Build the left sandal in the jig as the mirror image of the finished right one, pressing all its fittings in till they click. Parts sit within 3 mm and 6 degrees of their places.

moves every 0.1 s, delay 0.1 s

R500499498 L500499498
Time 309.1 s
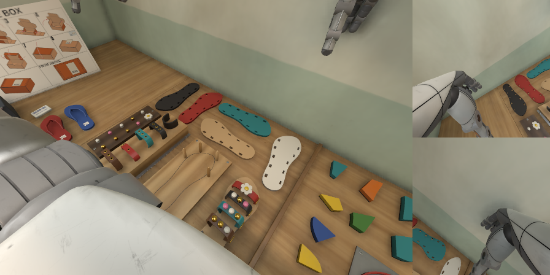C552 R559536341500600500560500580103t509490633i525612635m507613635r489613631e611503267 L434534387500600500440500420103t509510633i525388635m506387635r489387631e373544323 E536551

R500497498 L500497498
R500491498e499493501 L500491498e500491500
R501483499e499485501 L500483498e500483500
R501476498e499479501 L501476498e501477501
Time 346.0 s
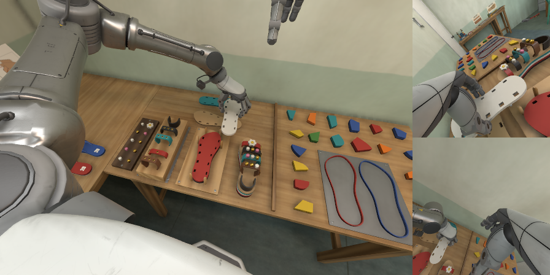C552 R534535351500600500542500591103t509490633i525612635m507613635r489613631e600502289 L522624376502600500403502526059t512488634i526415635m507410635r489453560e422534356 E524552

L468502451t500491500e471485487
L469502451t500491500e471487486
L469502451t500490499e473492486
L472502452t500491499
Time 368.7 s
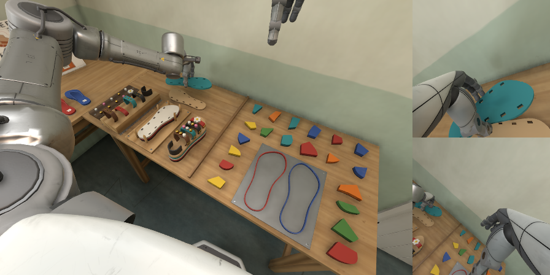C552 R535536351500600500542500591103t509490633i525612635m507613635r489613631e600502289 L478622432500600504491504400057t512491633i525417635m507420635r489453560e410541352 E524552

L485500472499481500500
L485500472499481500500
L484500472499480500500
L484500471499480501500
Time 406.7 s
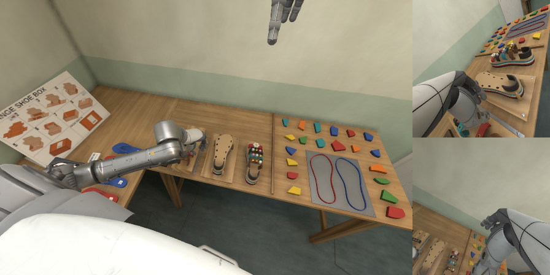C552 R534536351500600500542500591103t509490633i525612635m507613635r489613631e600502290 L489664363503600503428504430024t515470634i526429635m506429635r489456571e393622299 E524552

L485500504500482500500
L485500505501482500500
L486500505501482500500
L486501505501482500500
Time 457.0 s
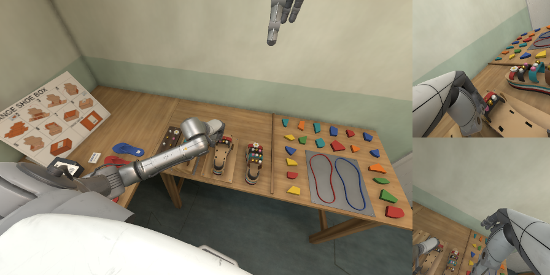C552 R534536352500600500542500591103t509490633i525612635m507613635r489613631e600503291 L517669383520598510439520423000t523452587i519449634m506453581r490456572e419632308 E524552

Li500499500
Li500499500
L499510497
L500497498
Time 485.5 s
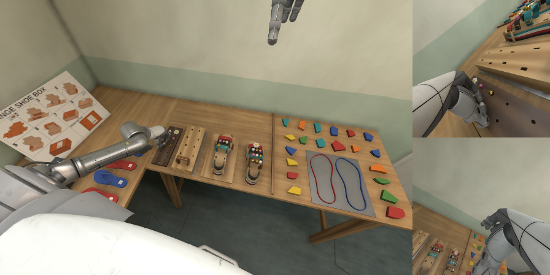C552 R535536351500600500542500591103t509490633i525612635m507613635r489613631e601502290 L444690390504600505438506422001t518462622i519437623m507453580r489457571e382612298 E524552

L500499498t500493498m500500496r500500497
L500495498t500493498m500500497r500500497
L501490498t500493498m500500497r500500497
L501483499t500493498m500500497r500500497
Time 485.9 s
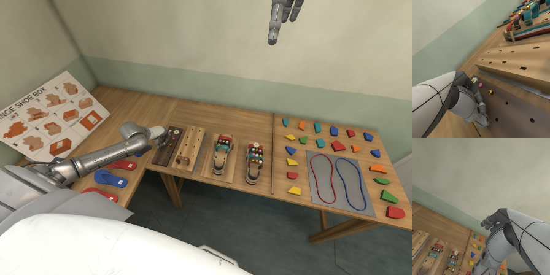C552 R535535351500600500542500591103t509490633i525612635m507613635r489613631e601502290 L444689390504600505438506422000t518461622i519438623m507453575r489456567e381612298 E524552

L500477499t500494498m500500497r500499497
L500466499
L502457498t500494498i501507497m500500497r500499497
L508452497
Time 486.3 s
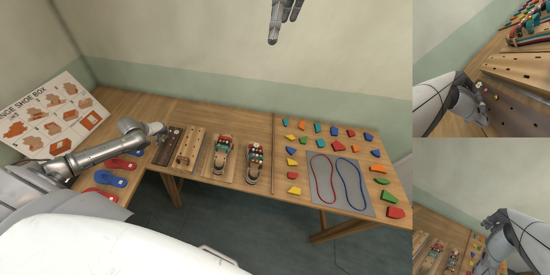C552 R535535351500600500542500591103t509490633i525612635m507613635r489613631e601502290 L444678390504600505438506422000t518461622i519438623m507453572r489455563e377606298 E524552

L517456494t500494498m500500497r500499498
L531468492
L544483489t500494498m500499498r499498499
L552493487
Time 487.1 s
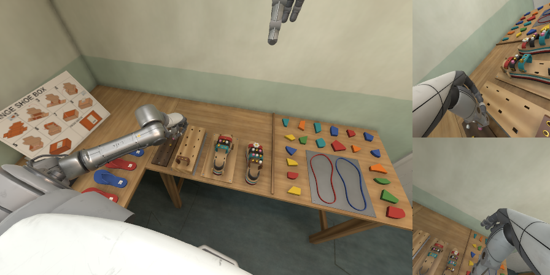C552 R535535351500600500542500591103t509490633i525612635m507613635r489613631e600502290 L476662382503600505438506422000t518461622i519438623m507452568r488453560e392617305 E524552

L554499486
L554499486
L553499487
L553498487
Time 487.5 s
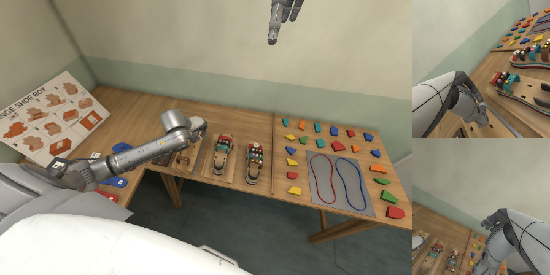C552 R534535351500600500542500591103t509490633i525612635m507613635r489613631e600502290 L498662377504600505438506422000t518461622i519438623m507452568r488453560e409626308 E524552

L550499487
L537505490e531509505
L521511494e518505501
L508509497e508502500
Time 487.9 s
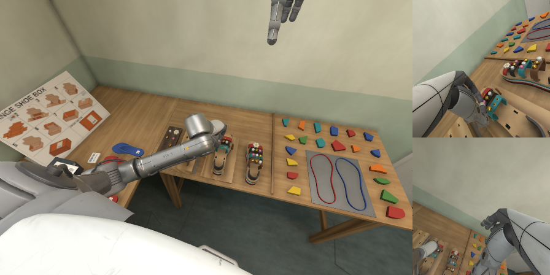C552 R534536351500600500542500591103t509490633i525612635m507613635r489613631e600502290 L516663373504600505438506422000t518461622i519438623m507452568r488453560e421631310 E524552

hold
hold
Lt500493498
L501500498
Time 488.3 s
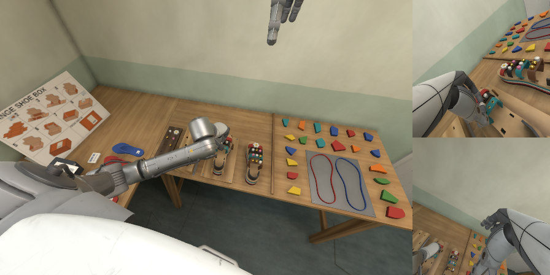C552 R534536351500600500542500591103t509490633i525612635m507613635r489613631e600502290 L517665372504600505438506422000t518461622i519438623m507452568r488453560e422631310 E524552

L503503497
L504507496
L503509497
L501508498
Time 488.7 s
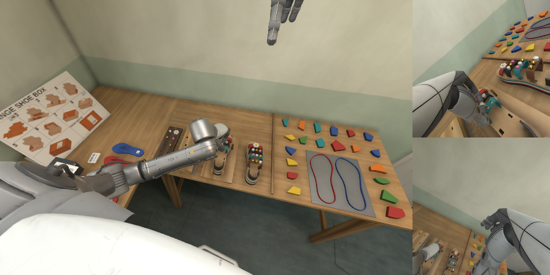C552 R534536351500600500542500591103t509490633i525612635m507613635r489613631e600502290 L518667371504600505438506422000t518461622i519438623m507452568r488453560e423632308 E524552

L500504499
L500501499
hold
hold
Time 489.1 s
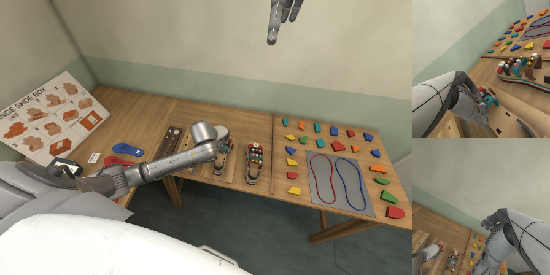C552 R534536351500600500542500591103t509490633i525612635m507613635r489613631e600502290 L518669372504600505438506422000t518461622i519438623m507452568r488453560e423632308 E524552

Lt500495498i501505498
Lt500498499i500502499
L500499499500501501500t500501500i500499500
hold
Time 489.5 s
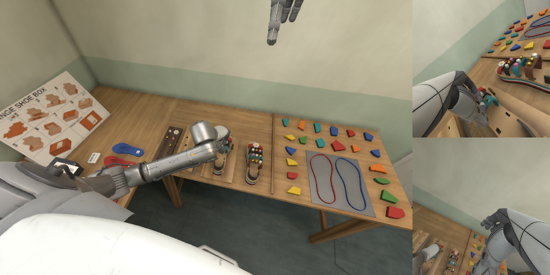C552 R534536351500600500542500591103t509490633i525612635m507613635r489613631e600502290 L518669372504600505437506422001t518462622i519437624m507452568r488453560e423632308 E524552

L500499499500501500500t500501500i500499500
Lt500501500
L500499499501501500500t500503500i500497500
L501497499t499507500i499493499m500501504r500501503
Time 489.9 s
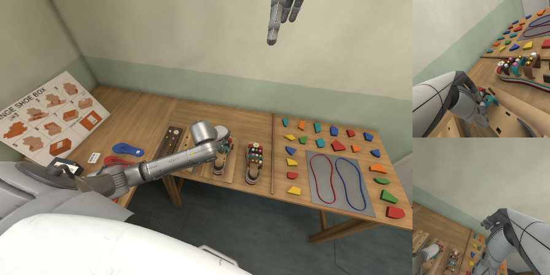C552 R534536351500600500542500591103t509490633i525612635m507613635r489613631e600502290 L518669372504600505436506423003t517463622i519435624m507452568r488453560e422632308 E524552

L501488499500501500500t499508500i499492500m500502507r501503506
L497478500m500502508r501503507
L481478506500501500500m500500507r501502507
L465485513500503500500m500499505
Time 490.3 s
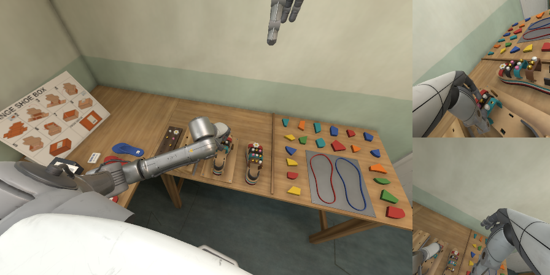C552 R534536351500600500542500591103t509490633i525612635m507613635r489613631e600502290 L515663373504600505435507424014t516471622i518428624m507454576r489456568e419629311 E524552

L453492519500504500500m500499504r500500503
L449496521500504500500
L447498521500504500500
L448499520500504500500r500500501
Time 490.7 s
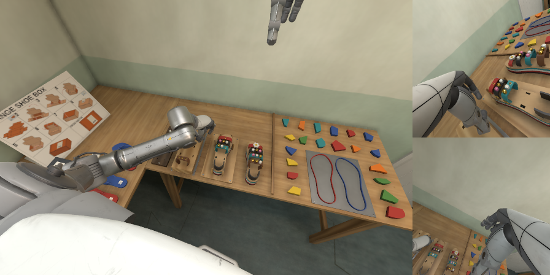C552 R534536351500600500542500591103t509490633i525612635m507613635r489613631e600502290 L495661382504600505431507428015t516471622i518427624m507453580r490456571e402620312 E524552

L449499520500503500500
L449499521500503500500
L448499521500504500500
L448501521500504500500
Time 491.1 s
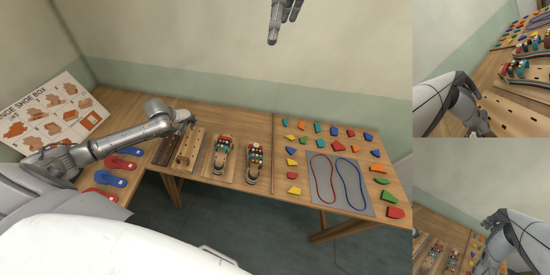C552 R534536351500600500542500591103t509490633i525612635m507613635r489613631e600502290 L473661391505600505427507432015t516471622i518427624m507453580r490456571e387607312 E524552

L453509519500503500500
L461520515500503500500
L475532509
L489539504
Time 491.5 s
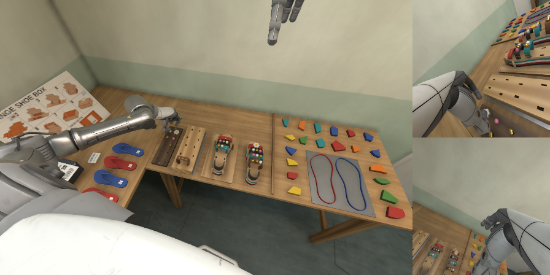C552 R535536351500600500542500591103t509490633i525612635m507613635r489613631e601502290 L457670398505600504424507435015t516471622i518427624m507453580r490456571e382600313 E524552

L498537500
L501529498
L501515498
hold
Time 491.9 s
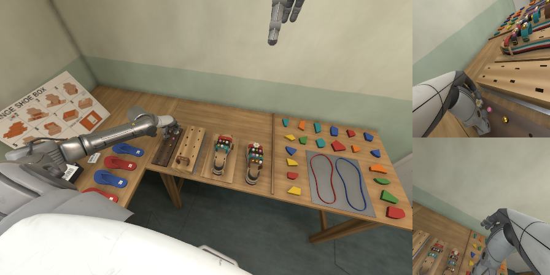C552 R535536351500600500542500591103t509490633i525612635m507613635r489613631e601502289 L456682399505600504424507435015t516471622i518427624m507453580r490456571e386606312 E524552

hold
hold
L501507498t500499500i500502500
L501516498t501496500i501505500
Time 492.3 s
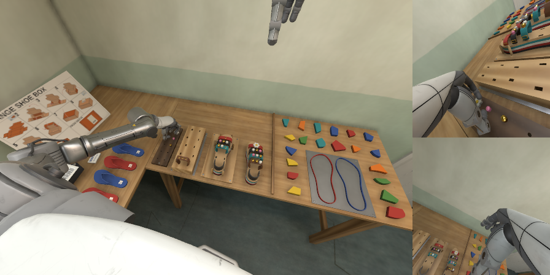C552 R535536351500600500542500591103t509490633i525612635m507613635r489613631e601502290 L456683399505600504424507435014t516471622i518427624m507453580r490456571e387606312 E524552

L502518499500500501500
L501514500t501496500i501505500
L501508498t501496500i500505500
Lt501496500i500505500
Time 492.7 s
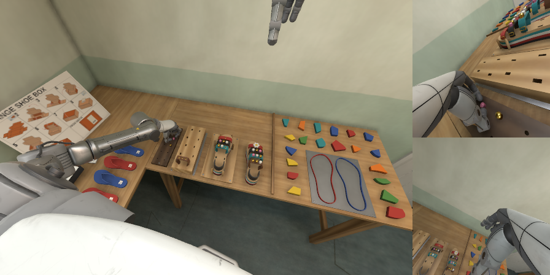C552 R535536351500600500542500591103t509490633i525612635m507613635r489613631e601502290 L456690399504600504424506435007t517466622i519434624m507453580r490456571e389609312 E524552

Li500505500
Lt500496500i500505500
Lt501496500i501505500
Lt500501500i500501500
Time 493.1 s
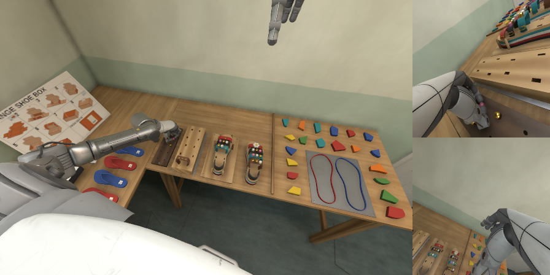C552 R535536351500600500542500591103t509490633i525612635m507613635r489613631e601502290 L456690399504600504424506435001t517463622i519438624m507453580r490456571e389609312 E524552

Lt500499499i501503498r500500499
L499496498t500495498i501505497m500500497r500500497
L500490498t500492498i501507497
L500481499t501493498m500500496r500500497
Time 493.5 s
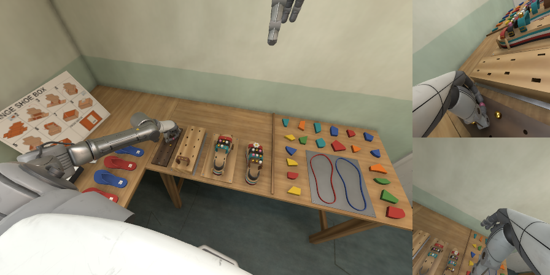C552 R535536351500600500542500591103t509490633i525612635m507613635r489613631e601502290 L456688398504600504424506435000t518462622i519439623m507453578r490456569e389609312 E524552

L501473498t500496499i500504499m500500497r500500497
L501461498t500498499i500502499m500500497r500500497
L503452498m500500497r500500497
L512451495m500500497r500499498
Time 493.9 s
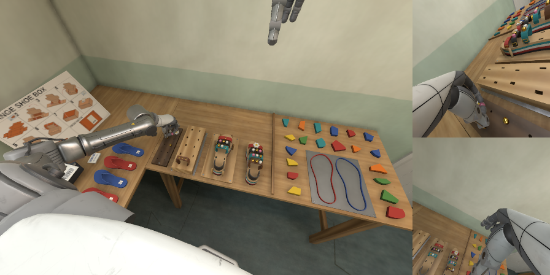C552 R535536351500600500542500591103t509490633i525612635m507613635r489613631e601502290 L456674398504600504424506435001t518463622i519439623m507453574r490456565e383602312 E524552

L524457489500499500500t500496499i500503499m500500497r500499498
L538473483500497500500t500495499i500504499m500499497r500499498
L549488479500496499500i501505498r500499498
L554497477500495499500t500494498i501506497m500499498r500499498
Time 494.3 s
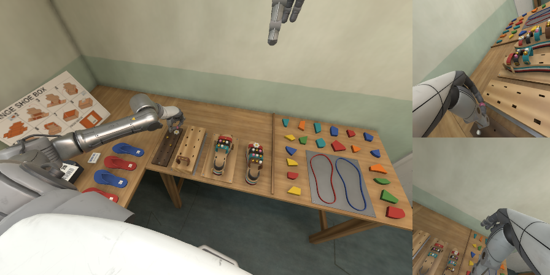C552 R535536351500600500542500591103t509490633i525612635m507613635r489613631e601502290 L470662392504600505427506432001t518462622i519439624m507452570r490455563e386605312 E524552

L555499477500495500500t500494498m500500498r499499498
L554499477500496500500t500493498m500500498
L554499477500496500500i501507498r500499499
L554499477500496500500r500499499
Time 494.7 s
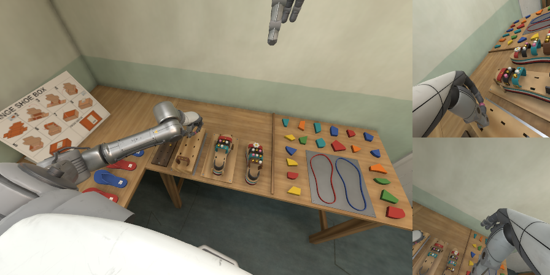C552 R534536351500600500542500591103t509490633i525612635m507613635r489613631e600502290 L493662383504600505432506427000t518462622i519439623m507452568r489454561e401619312 E524552

L555499476500496500500
L555499477501496500500
L551500478500496500500t500492497i501507496
L538506483500497500500
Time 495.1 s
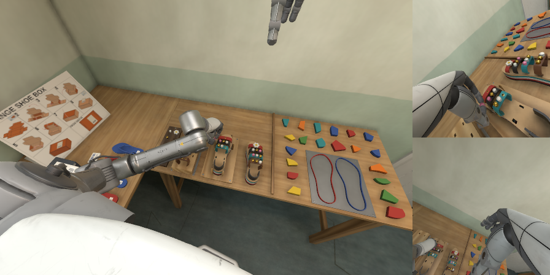C552 R534536351500600500542500591103t509490633i525612635m507613635r489613631e600502290 L515662374504600505436506423000t518462622i519440624m507452568r489453560e420629311 E524552

L523511489
L510509494500499499500t501495498i501504498
Lt500497499i500502499m500500501r500501501
Lm500500502r500501502
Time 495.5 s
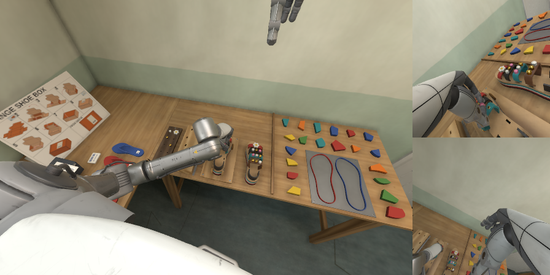C552 R534536351500600500542500591103t509490633i525612635m507613635r489613631e600502290 L521665371504600505438506422001t518462622i519439624m507452568r489453560e425632309 E524552

Lm500500503r500501503
hold
L503503498501500501500
L504507498
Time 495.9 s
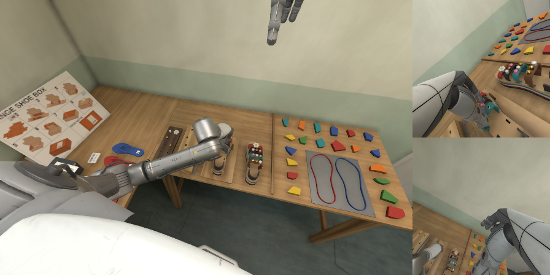C552 R534536351500600500542500591103t509490633i525612635m507613635r489613631e600502290 L521666371504600505438507422001t518462622i519439624m507452571r489454563e426632309 E524552

L503509498m500501501r500501501
L501509498
hold
hold
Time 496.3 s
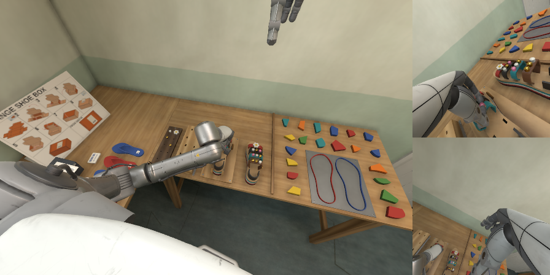C552 R534536351500600500542500591103t509490633i525612635m507613635r489613631e600502290 L522669371504600505438507422000t518462622i519438624m507453572r489455564e427633308 E524552

hold
Lt500499500i500502500
Lt500500501i500501500
L500500499500501500500t500501500i500499500
hold
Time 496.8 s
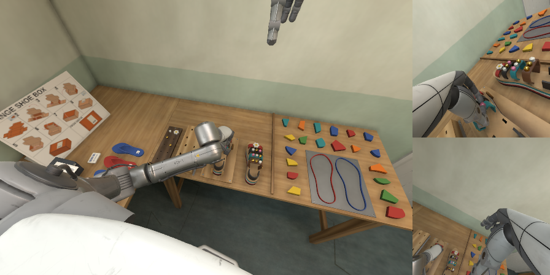C552 R534536351500600500542500591103t509490633i525612635m507613635r489613631e600502290 L522669371504600505438507422001t518462622i519438624m507453572r489455564e426633308 E524552

L500499499500501500500t500502499i500499499
L500499499500501500500t500502500i500499500
Lt499505500i499494499
L501498499500501500500t499506501i499492500m500500504r500501503
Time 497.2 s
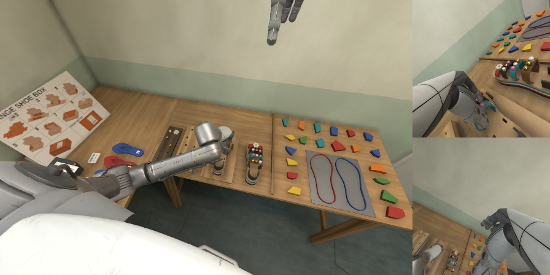C552 R534536351500600500542500591103t509490633i525612635m507613635r489613631e600502290 L522669371504600505436506423003t517464622i519436624m507453572r489455564e426633308 E524552

L500490499t499504501i499494500m500500506r500501505
L498483499501500499500t500502500m499500506r500501506e496495507
L494480499501499494500m499500504
L490481499502499490500
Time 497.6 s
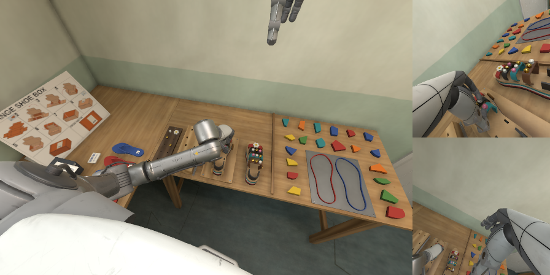C552 R534536351500600500542500591103t509490633i525612635m507613635r489613631e600502290 L521665371505600506436508424011t516469622i518429624m507453578r489457570e423632309 E524552

L490486499502500490500m500500502
L492490499501500492500r500500501
L496495499
hold
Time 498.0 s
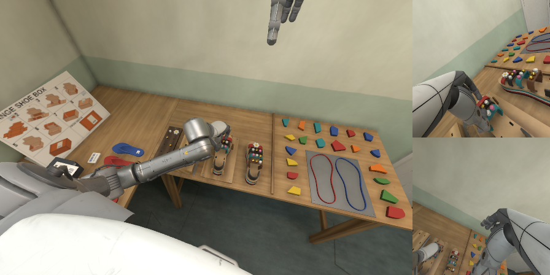C552 R534535351500600500542500591103t509490633i525612635m507613635r489613631e600502290 L518660371518598507438517423011t516469622i518429624m507453580r489457571e418632306 E524552

L501499499501500500500
hold
L500499498
hold
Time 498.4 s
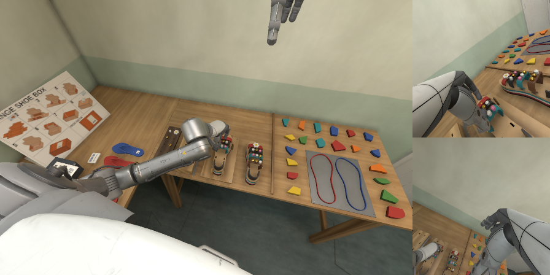C552 R534536351500600500542500591103t509490633i525612635m507613635r489613631e600502290 L518660371518598508438518423011t516469622i518429624m507453580r489457571e417632305 E524552

hold
L500500499
hold
L501500498
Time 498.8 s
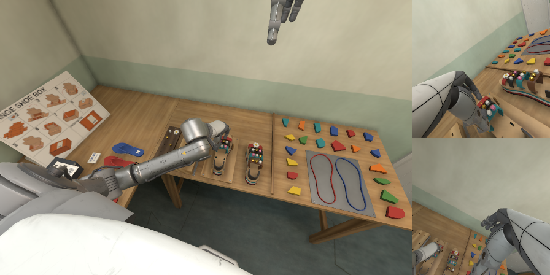C552 R534536351500600500542500591103t509490633i525612635m507613635r489613631e600502290 L518660371518598508438518423011t516469622i518429624m507453580r489457571e417632305 E524552

hold
hold
L500499499
Lt500498501i500496501m500500502
Lt502487504i499482506m500500515r500501507
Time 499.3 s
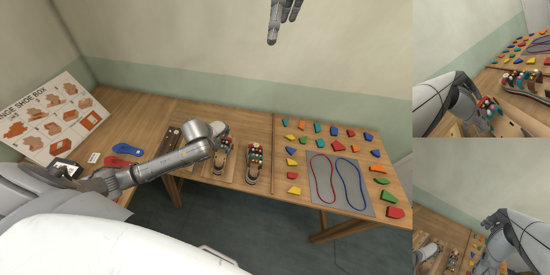C552 R534536351500600500542500591103t509490633i525612635m507613635r489613631e600502290 L518660371518598508438518423011t517469622i518428624m507453580r489457571e417632305 E524552

Lt507457499i503445500m497469549r499491536
Lt511440488i506432489m497413548r495446557
Lt511443478i508445481m499390517r493399534
Lt508465479i509469480m501415486r493397497
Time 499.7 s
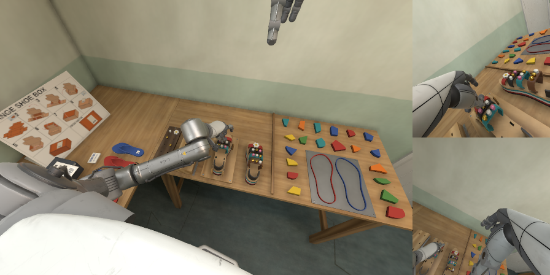C552 R534536351500600500542500591103t509490633i525612635m507613635r489613631e600502290 L518660371518598508438518423029t526413617i522360618m503377635r485408630e417632305 E524552

Lt504484486
Lt501495495i502498499m500492494r499483488
Lt499506501i494524519m499521512r500505504
Lt497522499i490559531m499573517r503552522
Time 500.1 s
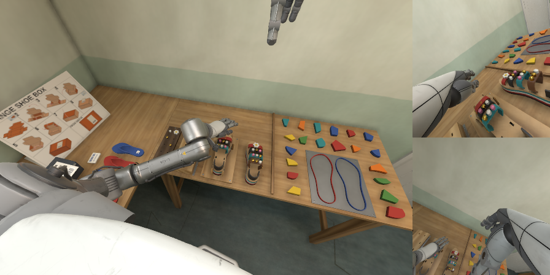C552 R534536351500600500542500591103t509490633i525612635m507613635r489613631e600502290 L518660371518598508438518423033t530398604i526353614m504345620r481349611e417632305 E524552

Lt494541490i492586523m501604482r506596500
Lt494545485i497572509m503585454r508596460
Lt496531484i501547497m502541453r506557447
Lt499512488i502522496m501509477r503516464
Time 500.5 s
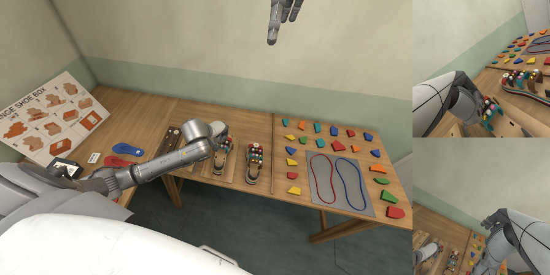C552 R534536351500600500542500591103t509490633i525612635m507613635r489613631e600502290 L518660371518598508438518423000t523445593i518439637m506452590r489455587e417632305 E524552

Lt500505494i500508498m501502492
Lt500504497i500504499m500500494r500500493
L504501499500499500500i500502499m500500496
L511506499499499500500i500502499
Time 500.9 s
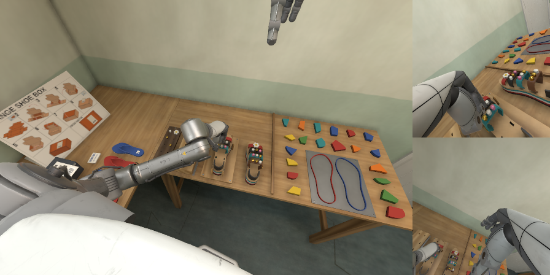C552 R534536351500600500542500591103t509490633i525612635m507613635r489613631e600502290 L519660371518598508439518423000t523451587i518448635m506453581r489457572e418632305 E524552

L512509499
L507509499i500498501
L502509498i500498501
L499511496
